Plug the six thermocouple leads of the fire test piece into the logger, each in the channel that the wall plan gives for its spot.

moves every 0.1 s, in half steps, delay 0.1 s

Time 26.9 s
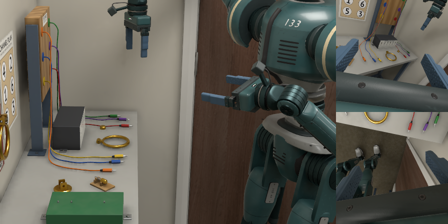C520 R478618715500600500455500589110e534545761 L534610601421506561559483579110e638651567

hold
B504501496
B513504485
B526507471
B539509458
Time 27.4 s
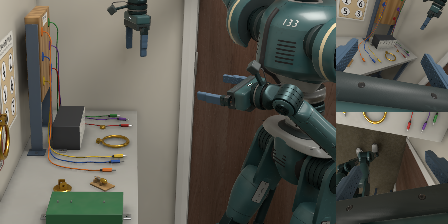C520 R477618717500600500459500591110e535545761 L528609601423506564563483576110e630651562

B549511447
B556513439
B560514435
B560513434
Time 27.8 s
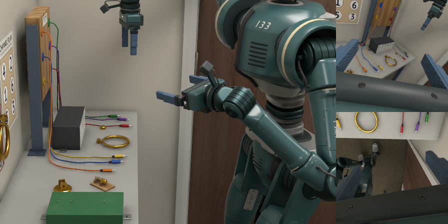C520 R470618724500600500475500597110e535545757 L499610601436506577575483564110e593651545

B557512437
B551511444
B542510454
B531508465
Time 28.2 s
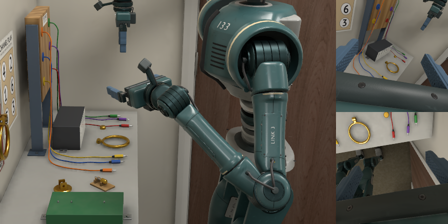C520 R464618733501600500492500600110e534545754 L472610606450507586585483550110e556651535

B519505479
B507502492
hold
hold
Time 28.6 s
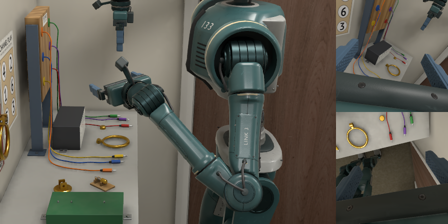C520 R463618735501600500496500600110e534545754 L467610608454506588587483547110e547651534

hold
hold
hold
hold
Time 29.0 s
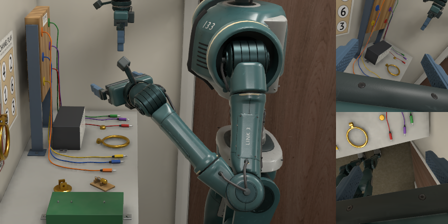C520 R464618735500600500496500600110e534545754 L467610608453506588587483547110e548651534

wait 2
R501504504
R503508507
R504514511498500501500
R506520515
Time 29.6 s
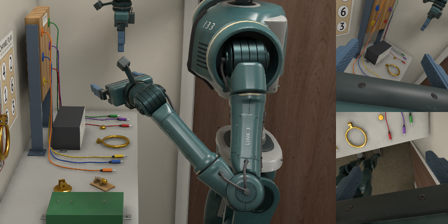C520 R464620737500600499496501600110e535546754 L467610608453506588587483547110e548651534

R506528517498498501500e511528517
R509534518496496501500e514538520
R511540517496496501500e516540520
R512548515496496500500e512544519
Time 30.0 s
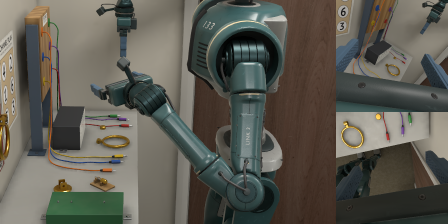C520 R466627740500600497494503600110e538554758 L467610608453506588587483547110e548651534

R511556511496494500500e510550520
R511564506494492500500e510556520
R510570498494488500500e505562518
R506578489494486502500e499570515
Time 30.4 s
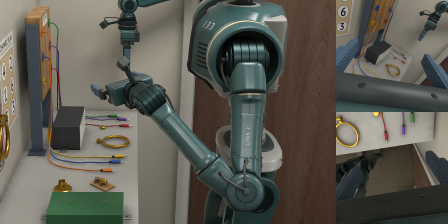C520 R469641741500600492488508599110e539566762 L467610608453507588587483547110e548651534

R498584479496482506500e496576512
R478584472499480513500e488578509
R454576470504482522500
R434558472508484533500
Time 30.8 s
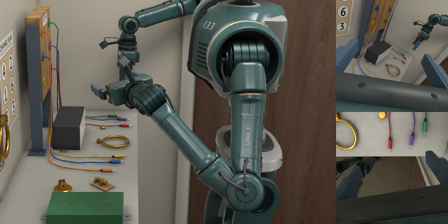C520 R464658736492599491473507596110e537583764 L467610608453507588587483547110e548651534

R419538473510486543500
R410518472509488550500
R404500466507486553500e481532495
R401484454504482556500
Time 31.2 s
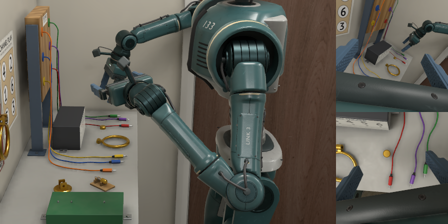C520 R445664729459591494463489592110e533593763 L467610608453506588587483547110e548651534

R403468443501478559500
R413456430501474559500e482530492
R421442417500468560500e479526491
R435434403497462559500e479526489
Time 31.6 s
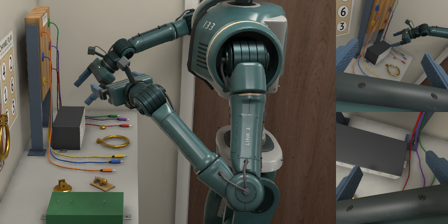C520 R426655714427566483454470584110e528600761 L467610608453506588587483547110e547651534

R456432391496458557500e479526489
R475430379496452555500e476524488
R497434368496446551500e475526486
R520440364498442546500e475526484
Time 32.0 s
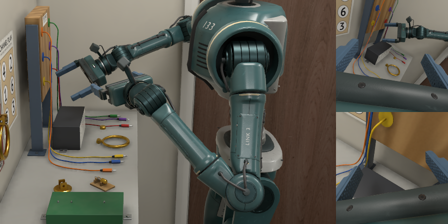C520 R420639684420529448441449563110e523606758 L467610608453506588587483547110e547651534

R544450363501438542500
R562462367504434539500
R579478376508434533500e471520481
R589494386513434529500e473520480
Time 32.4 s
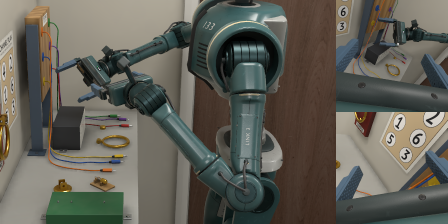C520 R435633656447513416435430530110e517610755 L467610608453506588587483547110e547651534

R602514399519430527500e471518479
R605530417523432526500e471516479
R602544437528436523500e473514480
R596556455534440521500e473512480
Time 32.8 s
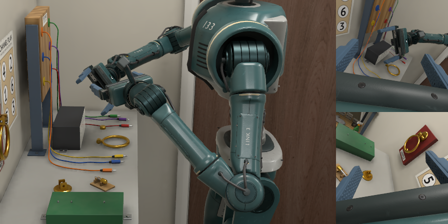C520 R458640639490525404445418484110e511614750 L467610608453506588587483547110e547651534

R588566473537446518500e473510480
R577572490541450517500e473508480
R563574503543454518500e472506478
R549576516546458519500e474506478
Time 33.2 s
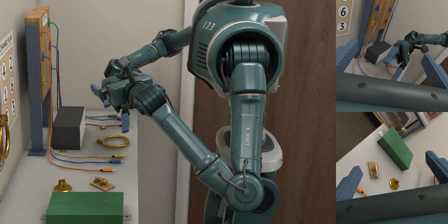C520 R473655638519553418469424443110e505616746 L467610608453506588587483547110e547651534

R534574528546464519500e475504480
R522568534546470519500e476502481
R509560539546474519500e478502481
R497552542544478520500e478502481
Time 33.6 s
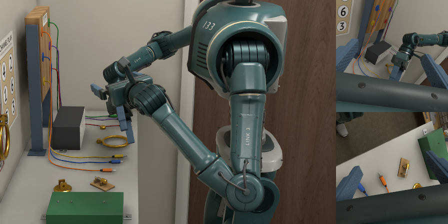C520 R477670646525580446495445416110e500617742 L467610608453506588587483547110e548651534

R489544543541482518500e480502482
R482536543539486519500e480500482
R479528540537490518500e483500485
R476522537532494518500e486500486
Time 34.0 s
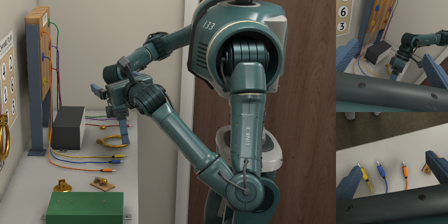C520 R474676654518594471508469405110e496617738 L467610608453506588587483547110e548651534

R474514533531494518500e487500488
R475510531526496518500e487498488
R478506526523498515500e490500491
R481502522518498512500
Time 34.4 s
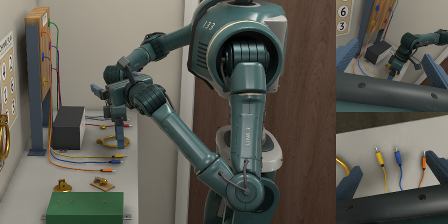C520 R469679661507599490514490402110e493617735 L467610608453506588587483547110e548651534

R483502517514498509500
R486500514512498508500
R491500510508500505500
R495500504
